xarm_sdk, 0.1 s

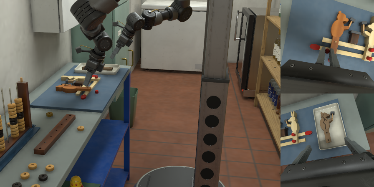R 408 -240 119, 53 1 -85, 3 -100 0, 110. L 453 113 71, 38 1 -93, 3 -100 0, 15. Base. Camera -49 1615 606, 16 -92 -35, -98 -17 1
right.set_servo_cartesian([408.5, -240.2, 119.1, 179.8, -32.1, 1.9])
right.set_gripper_position(850)
left.set_servo_cartesian([453.0, 113.3, 71.2, -180.0, -22.1, 1.5])
left.set_gripper_position(115)
base.move(0.0, 0.0, 0.0)

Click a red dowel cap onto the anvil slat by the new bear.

right.set_servo_cartesian([408.8, -240.7, 118.6, 179.8, -32.1, 1.9])
left.set_servo_cartesian([481.4, 94.8, 70.0, -179.9, -21.9, 1.5])
left.set_gripper_position(0)
base.move(0.1, 0.0, 0.0)
